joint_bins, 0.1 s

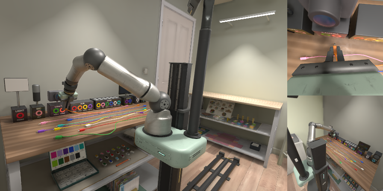R joints 24 56 -63 91 65 44 -27, 321 -595 70, 8 -41 -91, -98 -19 0, 11. Torso joints 467. Base. Camera 655 490 364, -70 -70 -17, -71 70 6

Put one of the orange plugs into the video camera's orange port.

127 134 125 124 126 130 145 0 128 128 128 128
